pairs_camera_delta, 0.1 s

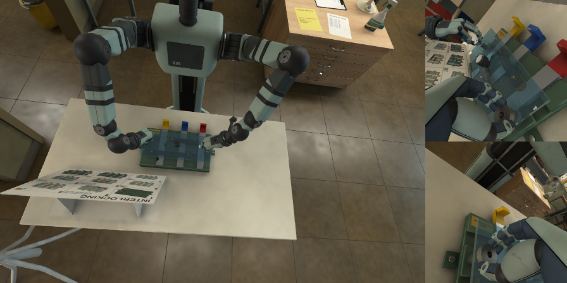R -294 0 904, -12 40 91, 57 -72 39, 21, tips 13 23 104, 19 57 105, 5 56 105, -9 36 47. L -17 25 932, -13 39 91, 99 -4 16, 21, tips 13 -22 104, 21 -55 105, 6 -56 105, -9 -36 46. Base. Camera 923, 13 -40 -91

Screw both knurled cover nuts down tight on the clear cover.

R: position x=-1 y=+0 z=+0 rotation rx=+0.0 ry=+0.0 rz=+0.1 grip=-15 thumb thumb_x=+4 thumb_y=+20 thumb_z=-7 index index_x=-1 index_y=-12 index_z=-4 middle middle_x=+0 middle_y=-9 middle_z=-3 ring ring_x=+0 ring_y=-1 ring_z=+0 | L: position x=+0 y=+2 z=-1 rotation rx=-1.0 ry=+1.7 rz=+4.1 grip=-15 thumb thumb_x=-2 thumb_y=-29 thumb_z=-12 index index_x=-3 index_y=+14 index_z=-5 middle middle_x=-1 middle_y=+15 middle_z=-6 ring ring_x=+0 ring_y=+0 ring_z=+0 | base forward=+0 left=+0 turn_left=+0.0
